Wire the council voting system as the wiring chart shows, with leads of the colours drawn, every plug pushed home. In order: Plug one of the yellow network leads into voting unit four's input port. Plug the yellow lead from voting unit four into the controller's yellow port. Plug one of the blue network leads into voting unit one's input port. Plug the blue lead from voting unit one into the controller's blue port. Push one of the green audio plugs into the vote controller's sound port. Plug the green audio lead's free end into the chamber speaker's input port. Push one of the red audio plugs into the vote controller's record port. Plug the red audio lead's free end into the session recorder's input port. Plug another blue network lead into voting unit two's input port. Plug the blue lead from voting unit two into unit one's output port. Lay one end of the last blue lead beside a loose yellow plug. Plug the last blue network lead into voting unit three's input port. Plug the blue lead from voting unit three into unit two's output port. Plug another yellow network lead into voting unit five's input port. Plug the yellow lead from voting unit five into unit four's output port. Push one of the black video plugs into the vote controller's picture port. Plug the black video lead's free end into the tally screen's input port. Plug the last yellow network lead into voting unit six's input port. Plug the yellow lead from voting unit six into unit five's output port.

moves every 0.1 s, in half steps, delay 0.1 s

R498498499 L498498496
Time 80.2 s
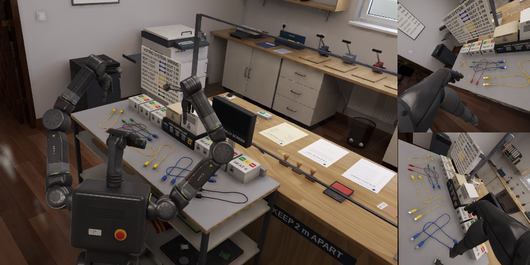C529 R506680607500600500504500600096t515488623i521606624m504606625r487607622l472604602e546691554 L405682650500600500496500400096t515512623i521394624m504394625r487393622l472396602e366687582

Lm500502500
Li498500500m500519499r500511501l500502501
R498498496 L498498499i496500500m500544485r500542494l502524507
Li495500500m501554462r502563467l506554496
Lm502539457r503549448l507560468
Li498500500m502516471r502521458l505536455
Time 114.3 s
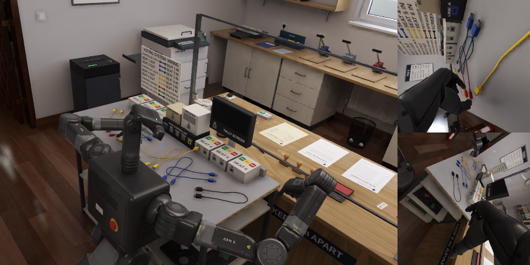C529 R617715511525594524431500572072t515488623i515606624m506544574r490540566l478539559e580710438 L415755681434569529460500408017t515476624i515430625m506457574r490459566l479461560e372702603

hold
L501498498
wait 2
L500512500500504500500i500501500
L502528501500508500500
L500538500500508500500
L501538498500506500500
L500530497500504500500
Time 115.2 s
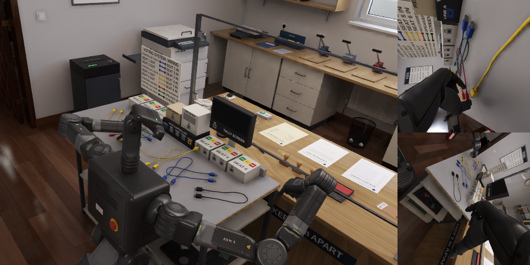C529 R617715511525594524431500572072t515488623i515606624m506544574r490540566l478539559e580710438 L415762682435569532456500410017t515476624i515431625m506457574r490459566l479461560e372703604

L498520499
L500508500
hold
hold
hold
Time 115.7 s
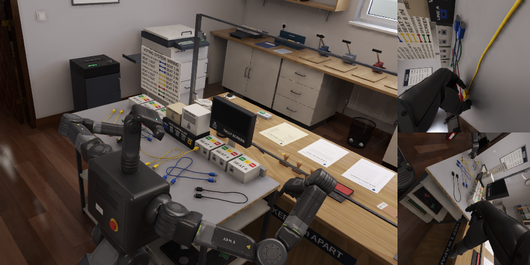C529 R617715511525594524431500572072t515488623i515606624m506544574r490540566l478539559e580710438 L415765682436569533455500411017t515476624i515431625m506457574r490459566l479461560e373703604

Lt500496500i500505500
hold
Lt500496500i500506500
Lt500497500i500506500
Lt500497500i501506500
Lt500497500i501506500
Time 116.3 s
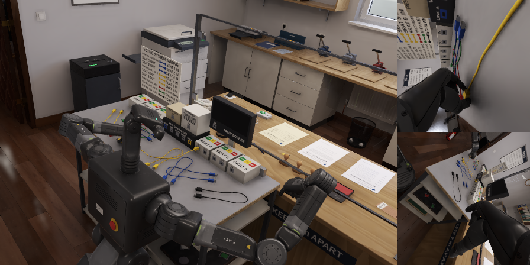C529 R617715511525594524431500572072t515488623i515606624m506544574r490540566l478539559e580710438 L415765682436569532455500411007t515470624i516439626m506457574r490459566l479461560e373703604

Lt500497500i501506500m500500501
Lt499500500i500502499
Lt500494498i501508497m500500499r500500499l500500499
Lt501487496i502513495m500500497r500500497l500500497
Li502511496l501500497
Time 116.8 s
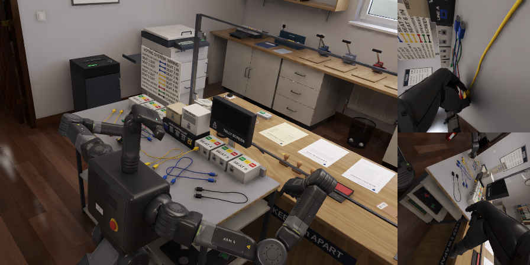C529 R617715511525594524431500572072t515488623i515606624m506544574r490540566l478539559e580710438 L415765682436569532455500411004t515469624i516443625m506457573r490459565l479461558e373703604

Lt501493498i501506498m500500497r500500497
Lm500500497r500500497l501499497
Lm500500497r500500497
Lm500500497r500500497l500500498
Lm500500497r500500497l500500498
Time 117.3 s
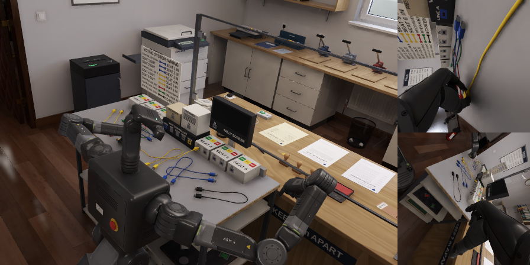C529 R617715511525594524431500572072t515488623i515606624m506544574r490540566l478539559e580710438 L415765682436569532455500411005t515469624i516443625m506457568r490460560l479460554e373703604

L501494498
L501488498m500500497r500499498l500499499
L502476497
L505464496
L505458496m500499499r499499499l500499499
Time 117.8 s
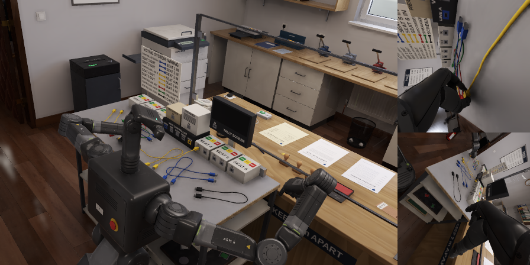C529 R617715511525594524431500572072t515488623i515606624m506544574r490540566l478539559e580710438 L416761681436569533455500411005t515469624i516443625m507456565r491459558l479460552e372703603

L505458496
L503466495
L504476498
L501486498
hold
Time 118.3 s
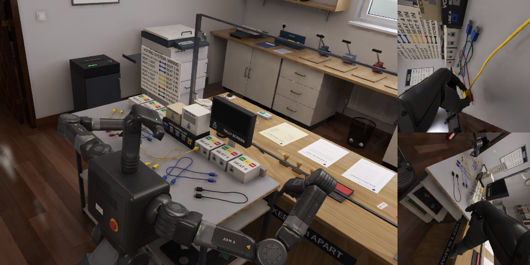C529 R617715511525594524431500572072t515488623i515606624m506544574r490540566l478539559e580710438 L417754681436569532455500411005t515469624i516443625m507455564r490458557l478459552e371703603

L501496498
hold
hold
L515496496500508500500
L531492490500516500500
L548488485500524500500
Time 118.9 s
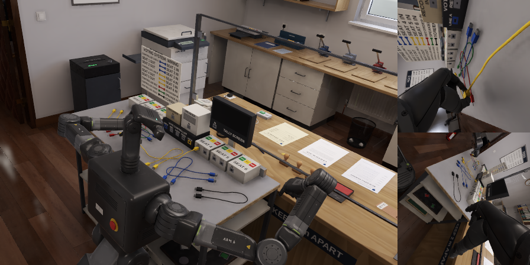C529 R617715511525594524431500572072t515488623i515606624m506544574r490540566l478539559e580710438 L420753680438569536450500413005t515469624i516442625m507455564r490458557l478459552e371703603

L554486482500530500500
L557486482500536500500
L557488482501538498500
L556488484501538498500
L556490484500538497500
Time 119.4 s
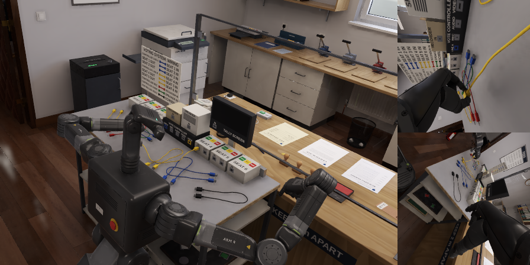C529 R617715511525594524431500572072t515488623i515606624m506544574r490540566l478539559e580710438 L435751677451569553427500432005t515469624i516442625m507455564r490458557l478459552e370703602

L550492484498538499500
L549494486500538500500
L549494486500538500500
L548494485500538497500
L548496485500538497500
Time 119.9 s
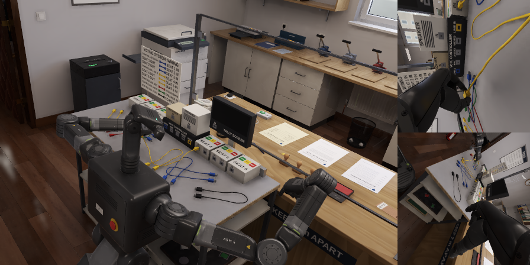C529 R617715511525594524431500572072t515488623i515606624m506544574r490540566l478539559e580710438 L450749673474570567407501463005t515469624i516442625m507455564r490458557l478459552e370703601

L547498487498538499500t502491498i501508497r500499499
L547498487500538500500t502493499i501506498m500500499
L545498488500538500500t502492498i501507498
L545500488498538499500t501490497i501509497
L545500488498538499500t501492498i501508498
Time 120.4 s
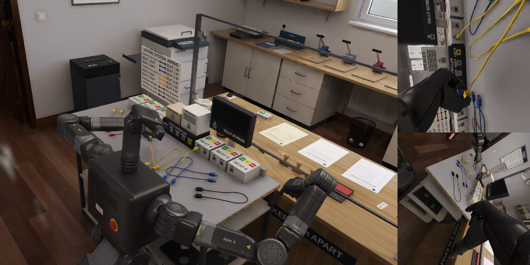C529 R617715511525594524431500572072t515488623i515606624m506544574r490540566l478539559e580710438 L463749670497570571400500496005t516468624i516442625m507455563r490457557l478459551e371702602

L545502488498538499500t501491498i502510497
L548502488498538499500t500493498i501508497
L548504488500538500500
L547506489500538500500t501494498
L547508489500538500500t501493498i501507498e531490525
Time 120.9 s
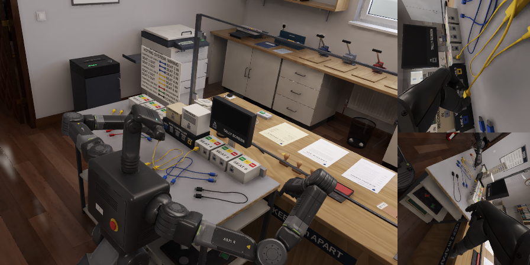C529 R617715511525594524431500572072t515488623i515606624m506544574r490540566l478539559e580710438 L476751667520571567404501528005t516469624i516443625m507455563r490457557l478459551e376702607

L550508489498538499500i501506498e536488526
L551510490501538498500e540492526
L551514490500538500500
L556514491500540500500m500500501
L559514493498540499500
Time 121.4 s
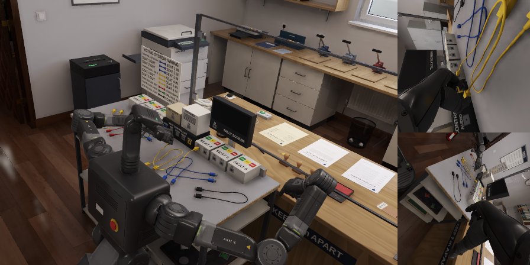C529 R617715511525594524431500572072t515488623i515606624m506544574r490540566l478539559e580710438 L489754665539571558417501556005t516469624i516442625m507455563r490457557l478459551e387701613

L562514503498538499500
L561510514498534499500
L557504524501524498500
L545500530501512498500
L529496525
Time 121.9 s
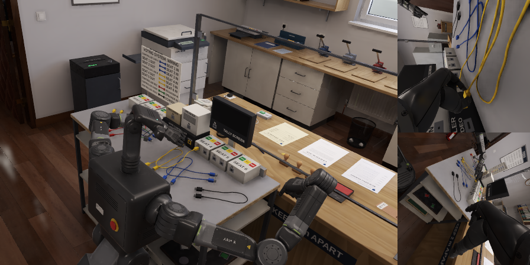C529 R617715511525594524431500572072t515488623i515606624m506544574r490540566l478539559e580710438 L504757669553571546433502574005t516469624i516442625m507455564r490457557l478459551e405705620

L514496515e525514506
L504498505
hold
hold
hold
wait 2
